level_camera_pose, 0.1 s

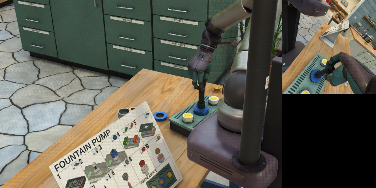R 201 841 1496, 0 100 0, -63 0 -78, 14, tips 15 32 124, 25 60 125, 7 61 125, -10 41 57, -22 41 52. Base. Camera 1017, -2 50 86, 100 4 0
R550710624500600500437500422014t500500500i500500500m500500500r500500500l500500500 B500500500

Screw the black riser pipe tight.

R550711624500600500404500472000t504528489i497486495m498485493r500501499
